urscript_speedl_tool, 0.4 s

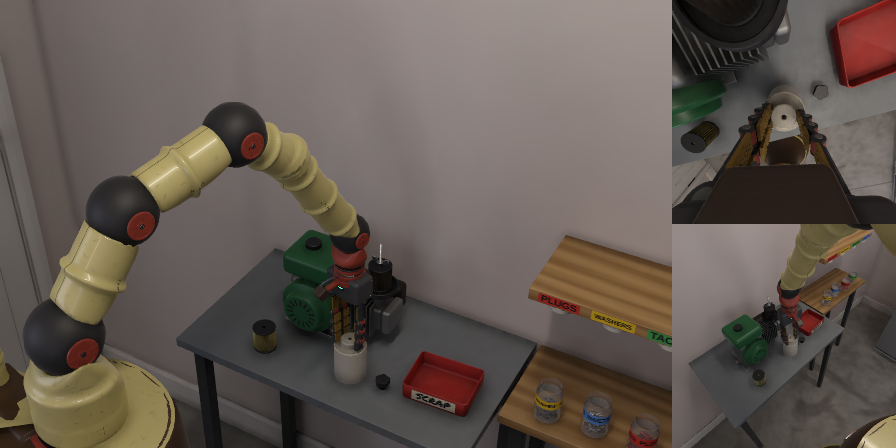R 17 1371 1541, 0 100 0, 70 0 -71, 40. Camera 1483, -1 57 82, 100 1 0

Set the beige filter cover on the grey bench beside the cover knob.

speedl(in_tool([0.002, 0.000, 0.001, 0.00, 0.01, 0.00]), a=5)
rq_move(147)
